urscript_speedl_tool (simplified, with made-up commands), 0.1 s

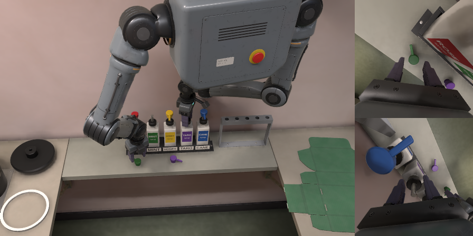R 53 1145 1156, 1 100 0, -32 0 -95, 48. L -174 1274 1048, -6 99 8, 83 0 55, 50. Base. Camera 1336, 1 70 71, 100 -1 0

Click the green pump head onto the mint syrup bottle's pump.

right: speedl(in_tool([0.000, -0.001, 0.000, -0.05, -0.01, -2.08]), a=5)
right: rq_move(124)
left: speedl(in_tool([0.000, 0.000, 0.000, 0.00, 0.00, 0.00]), a=5)
left: rq_move(120)
set_base([0.000, 0.000, 0.00])
